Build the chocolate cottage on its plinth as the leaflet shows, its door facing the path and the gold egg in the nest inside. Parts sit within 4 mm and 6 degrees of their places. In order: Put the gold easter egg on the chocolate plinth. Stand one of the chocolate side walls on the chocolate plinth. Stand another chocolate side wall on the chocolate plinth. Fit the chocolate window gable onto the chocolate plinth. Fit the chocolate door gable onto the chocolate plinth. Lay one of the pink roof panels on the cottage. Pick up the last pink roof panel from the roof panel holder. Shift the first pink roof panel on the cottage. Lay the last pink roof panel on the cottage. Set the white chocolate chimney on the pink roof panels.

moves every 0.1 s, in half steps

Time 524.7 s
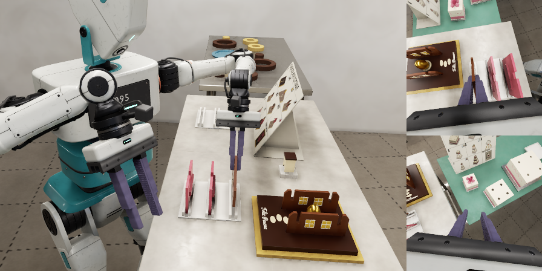C528 R474622385531591474436500423040e386589383 L526655480497592461400500507008e538602580

L547484478
L569474468
L581466463
L586460459e517482454
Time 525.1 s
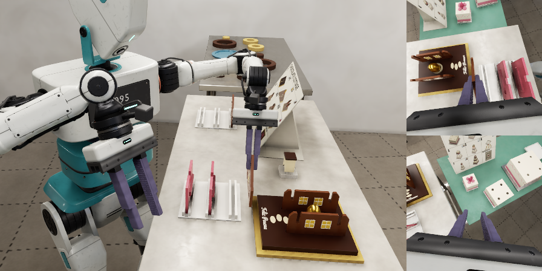C528 R474622385531591474436499423040e386589383 L538651475497592461400500507008e541601574

L588456458
L589456461
L587456460
L587458460
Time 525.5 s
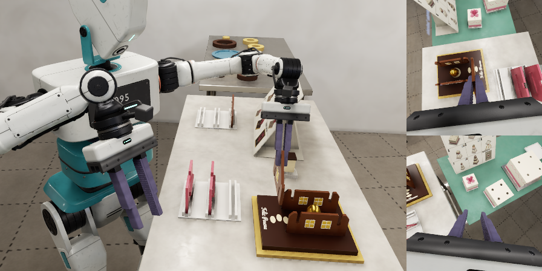C528 R474622385531591474436499423040e386589383 L557642466496592461400499508008e544597562

L588458458
L590460459
L590464459
L587474460
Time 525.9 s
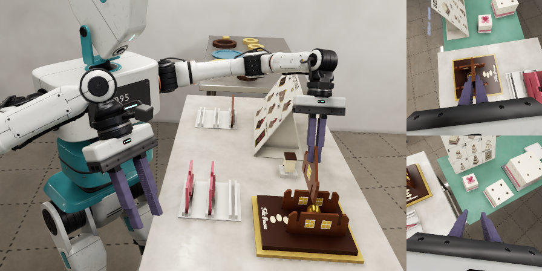C528 R474622385531591474436499423040e386589383 L579632456496592461400499508008e546593545

L582484462
L566506469
L550528478
L532542488
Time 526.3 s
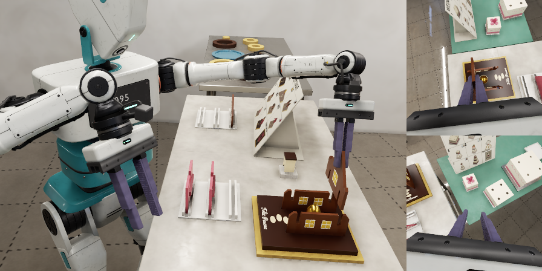C528 R474622385531591474436499423040e386589383 L593633450497592461400500507008e544591527

L515542495
L504528498
L500512500
hold
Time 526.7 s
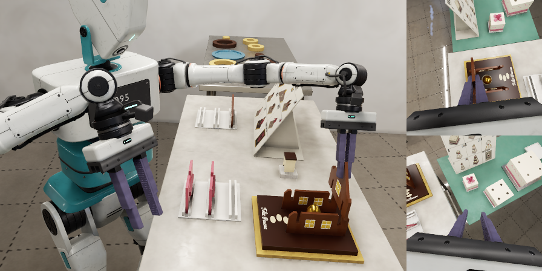C528 R474622385531591474436499423040e386589383 L595640449498592461400500507008e544594527

hold
hold
L499504502
L498510503
L499516502
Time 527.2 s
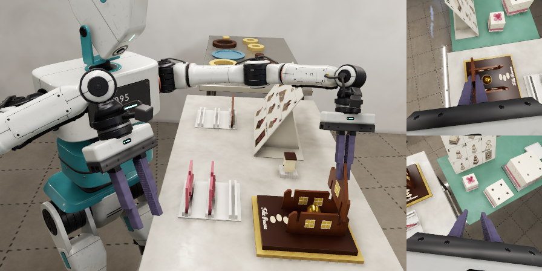C528 R474622385531591474436500423040e386589383 L595641449498592461400500507008e544595528

L500522500
L500526500
L500528500
L499528502
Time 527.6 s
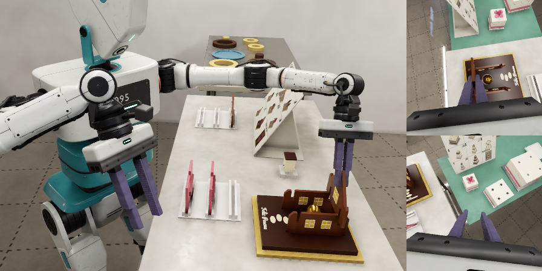C528 R474622385531591474436500423040e386589383 L595647449498592461400500507008e545597529

L500530500
L500530500
L500530500
L500528500
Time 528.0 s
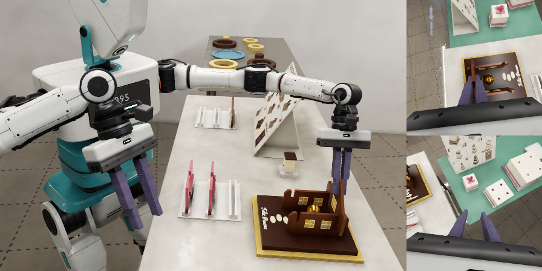C528 R474622385531591474436500423040e386589383 L595653449498592461400500507008e545601530

L499528502
L499528502
L500524500
L500514500
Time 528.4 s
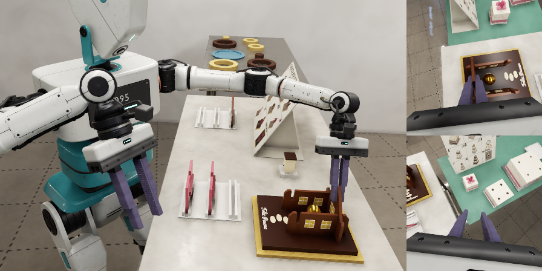C528 R474622385531591474436500423040e386589383 L595660449497592461400500507008e546604531

hold
hold
L500502500502500501515
hold
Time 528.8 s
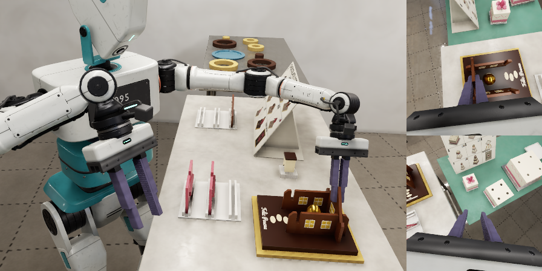C528 R474622385531591474436500423040e386589383 L595660449497592461400500507008e545604531

hold
hold
hold
L500498500
L500486504
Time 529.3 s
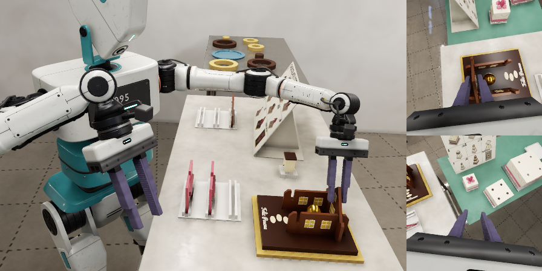C528 R474622385531591474436500423040e386589383 L595660449497592461400500507023e545604530

L502468513
L503448523
L501430531
L492426534499502497513e504462537
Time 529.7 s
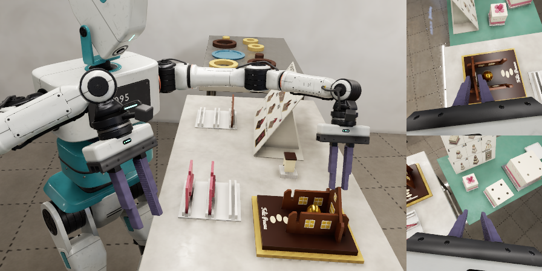C528 R474622385531591474436500423040e386589383 L595649454497592461400500507023e546599534

L476432537502506492500
L455446539505508487500
L433462537506512481500
L415478536507516479500
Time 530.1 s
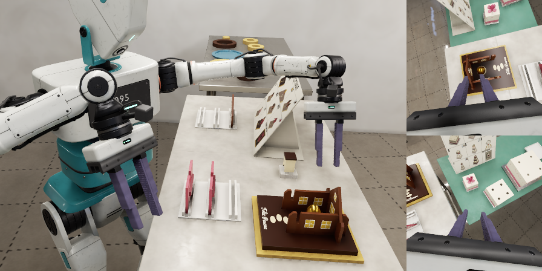C528 R474622385531591474436500423040e386589383 L586637462505593464401511513036e546594549

L407490534510516478500
L406496531510514478500
L405500529509514480500
L404500526510514483500
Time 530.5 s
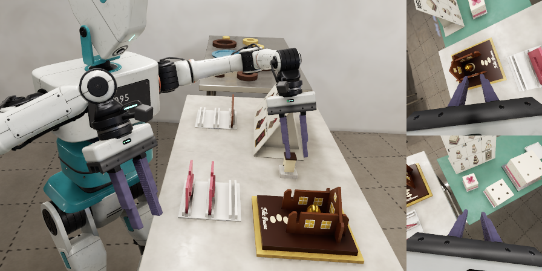C528 R474622385531591474436500423040e386589383 L565636469518593469407526525036e544593562

L403502528511514485500
L406500527509512489500
L409498526508508491500e496484502
L424496524506504494500e497482498
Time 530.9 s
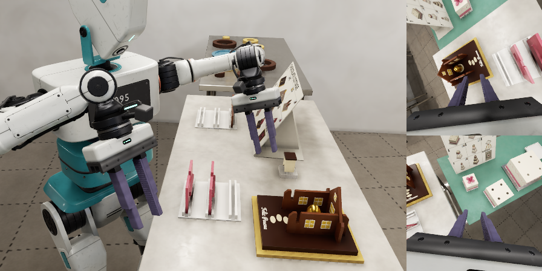C528 R474622385531591474436500423040e386589383 L547635474525593472412534533036e543591564

L444496517e498488499
L467498509502502501500
L486498504
hold
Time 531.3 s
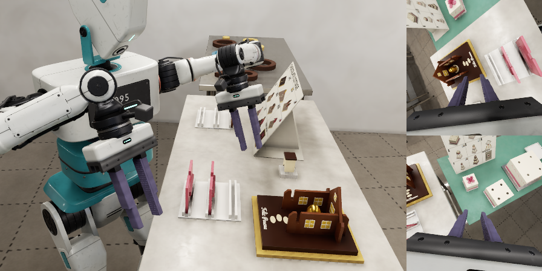C528 R474622385531591474436500423040e386589383 L537635477527592473413536535036e543590564

hold
hold
B500500502
B500500506
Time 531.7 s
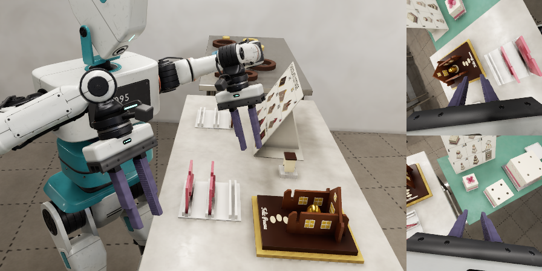C528 R474622385531591474436500423040e386589383 L537635477527593473413535535036e543590565

B500500512
B500500519
B500500526
R502500501 B500500533
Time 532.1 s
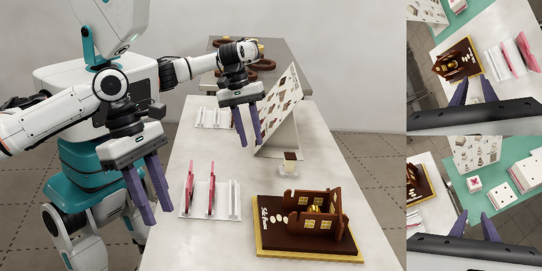C528 R481622388532591476441500420040e393589381 L538635484528593475411535530036e539590571

B500500539
R502500501 B500500545
B500500550
B500500555
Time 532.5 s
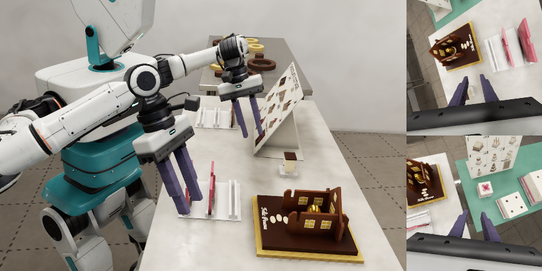C528 R495622396535591479450500413040e411589379 L541635498531593478409535520036e530590587

L499500502 B500500560
B500500565
R501500503 B500500569
L502500501 B500500572
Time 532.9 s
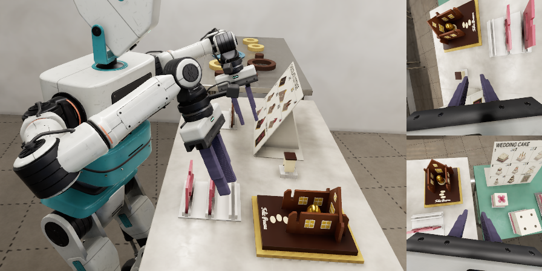C528 R515622413538591486467500406040e437589381 L541635521534593484406535503036e513590608

B500500576
B500500579
B500500581
B500500582
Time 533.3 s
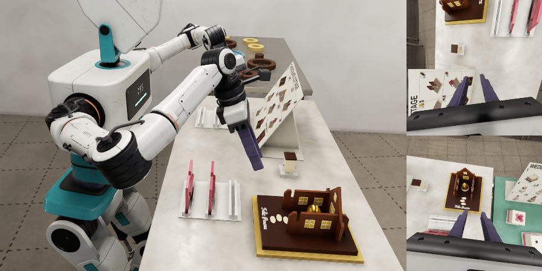C528 R537622442540592497493499400040e467589389 L534635554537593494409535478036e487590628

B500500583
B500500584
B500500584
B500500583
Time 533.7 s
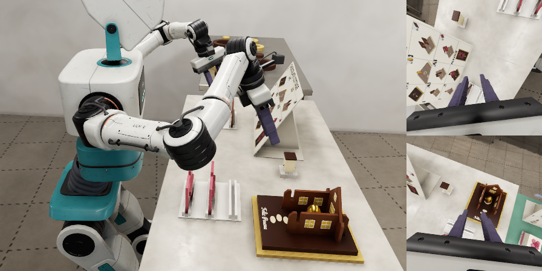C528 R551622475540592507519499402040e497589406 L519635582538593503418535455036e455590641

B500500582
B500500581
B500500579
B500500576
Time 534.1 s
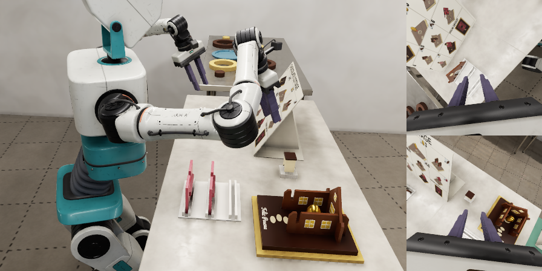C528 R555622508537592517542499409040e520589428 L498635604536593512431535437036e422590647

B500500573
B500500570
B500500566
B500500561
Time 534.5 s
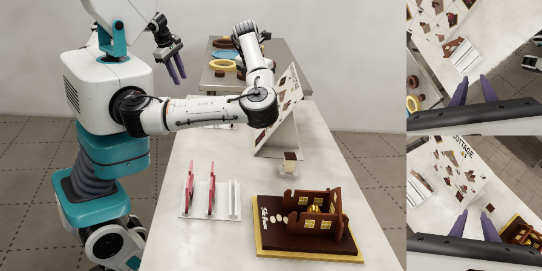C528 R553622538532592524561499421040e535589452 L477635619532593520446535423036e393590644

B500500556
B500500551
R501500498 B500500546
L501500498 B500500540
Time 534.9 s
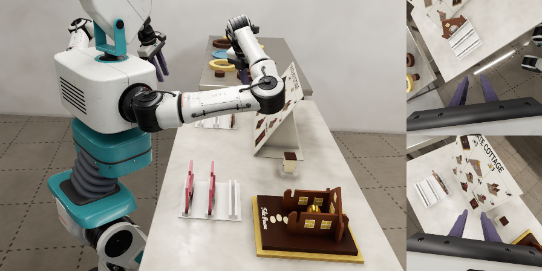C528 R547622559528591529573499431040e543589471 L459635627529593525459535416036e372590639

B500500533
B500500527
B500500521
R501500498 B500500514
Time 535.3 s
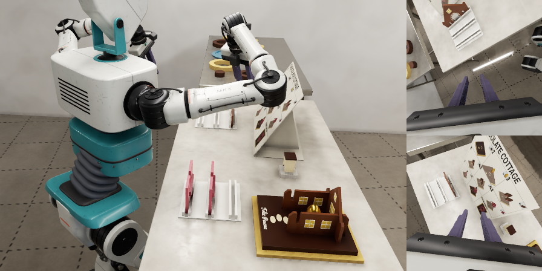C528 R542622569526591531578499437040e546589482 L449635630526593527466535413036e361590634

L503500499 B500500507
hold
hold
hold
